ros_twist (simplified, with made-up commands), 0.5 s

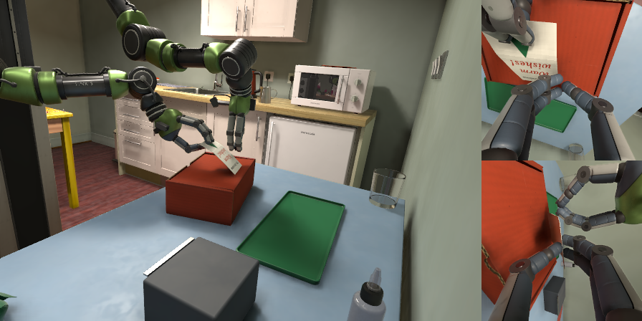R 572 0 159, 95 -2 -31, 31 0 95, 0, tips 0 -7 144, 12 7 146, -12 7 146. L 645 49 148, 0 -11 -99, 2 99 -11, 0, tips 0 8 146, 12 -7 147, -12 -6 147. Base. Camera 807 -713 358, -18 93 -31, 97 21 7

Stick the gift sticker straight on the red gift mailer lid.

right_twist: {linear: {x: -0.024, y: 0.000, z: -0.052}, angular: {x: 0.00, y: 0.00, z: 0.00}}
right_gripper: {position: 0.000}
right_thumb: {thumb_x: 0.000, thumb_y: 0.000, thumb_z: 0.000}
right_index: {index_x: 0.000, index_y: 0.000, index_z: 0.000}
right_middle: {middle_x: 0.000, middle_y: 0.000, middle_z: 0.000}
left_twist: {linear: {x: -0.004, y: -0.074, z: -0.052}, angular: {x: 0.01, y: 0.00, z: -0.02}}
left_gripper: {position: 0.000}
left_thumb: {thumb_x: 0.000, thumb_y: -0.009, thumb_z: -0.005}
left_index: {index_x: 0.000, index_y: 0.008, index_z: -0.003}
left_middle: {middle_x: 0.000, middle_y: 0.007, middle_z: -0.004}
cmd_vel: {linear: {x: 0.000, y: 0.000}, angular: {z: 0.000}}
